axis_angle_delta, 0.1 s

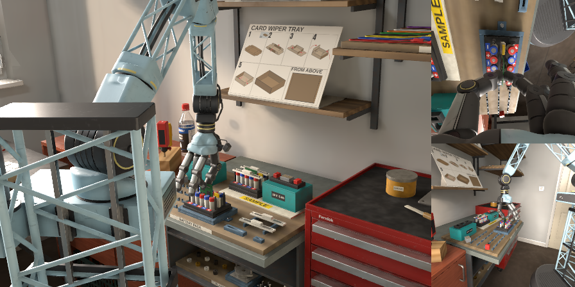R 617 -105 991, -6 4 -100, -82 56 8, 0, tips 0 -11 175, 30 94 176, 0 9 177, -30 98 175. Base. Camera -934 -416 1633, 94 16 -31, 16 -99 -4

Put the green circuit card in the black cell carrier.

position: 0.0 0.0 -0.3; rotation: -0.97 0.24 0.00 0.7; thumb: 0.0 1.1 -0.5; index: 0.0 0.0 0.0; middle: 0.0 -1.6 -0.8; ring: 0.0 -0.4 0.1
